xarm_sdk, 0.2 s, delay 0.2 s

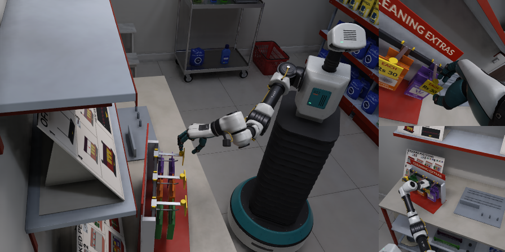R 645 -468 266, 8 -30 -95, 24 -92 31, 37, tips 15 21 124, 24 73 125, 7 73 125, -10 40 65, -21 39 59. Base. Camera 1608 -213 1226, -74 -20 -65, -34 94 10
arm.set_servo_cartesian([644.6, -467.7, 266.2, 162.2, -0.2, 14.8])
arm.set_gripper_position(331)
arm.move_thumb(15.0, 20.6, 124.3)
arm.move_index(24.1, 72.9, 125.2)
arm.move_middle(6.6, 73.2, 125.3)
arm.move_ring(-10.0, 39.9, 65.4)
arm.move_little(-21.2, 38.8, 58.9)
base.move(0.0, 0.0, 0.0)

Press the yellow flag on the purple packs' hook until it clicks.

arm.set_servo_cartesian([642.3, -465.9, 262.4, 162.5, -0.3, 14.8])
arm.set_gripper_position(332)
arm.move_thumb(15.0, 20.3, 124.1)
arm.move_index(24.1, 72.8, 125.2)
arm.move_middle(6.7, 73.2, 125.3)
arm.move_ring(-10.1, 40.0, 65.2)
arm.move_little(-21.3, 38.8, 59.7)
